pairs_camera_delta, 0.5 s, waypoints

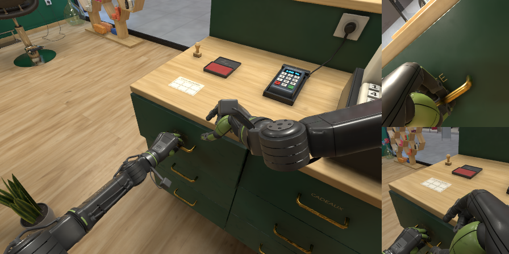R 42 -2 517, -59 32 74, 25 -80 54, 26, tips 15 18 124, 15 76 125, 7 43 74, -10 40 66, -21 39 59. L -39 71 794, 41 10 91, -41 91 9, 0, tips 15 -46 122, 21 -51 125, 5 -47 123, -12 -43 120, -28 -54 109. Camera 718, 0 -71 -71

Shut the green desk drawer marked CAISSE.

R: position x=+0 y=+1 z=+0 rotation rx=-0.4 ry=+0.5 rz=-0.1 grip=+1 thumb thumb_x=+0 thumb_y=+0 thumb_z=+0 index index_x=+1 index_y=+1 index_z=+0 middle middle_x=+0 middle_y=+0 middle_z=+0 ring ring_x=+0 ring_y=+0 ring_z=-1 little little_x=-1 little_y=+0 little_z=+0 | L: position x=+8 y=-8 z=+3 rotation rx=+0.1 ry=-0.2 rz=-0.8 grip=+1 thumb thumb_x=+6 thumb_y=-30 thumb_z=-19 index index_x=-2 index_y=+22 index_z=-12 middle middle_x=+0 middle_y=+5 middle_z=-4 ring ring_x=+0 ring_y=+1 ring_z=+0 little little_x=+1 little_y=+1 little_z=+0
